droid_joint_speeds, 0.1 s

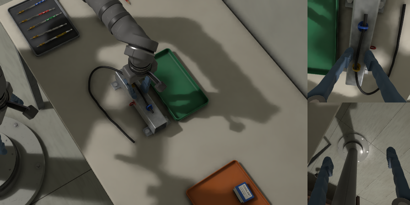R joints 99 37 -79 121 -119 125 -145, 399 -115 1089, 0 0 -100, 11 -99 0, 124. L joints 76 26 -79 64 -138 107 -39, 661 200 872, 1 -1 -100, -66 -75 0, 26. Camera 828 -495 2252, -7 43 -90, 96 29 6

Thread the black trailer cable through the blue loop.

[0.00, 0.00, 0.00, 0.00, 0.00, 0.00, 0.00, 0.00, 0.00, 0.01, -0.02, 0.01, 0.02, 0.04, 0.02, 0.79]
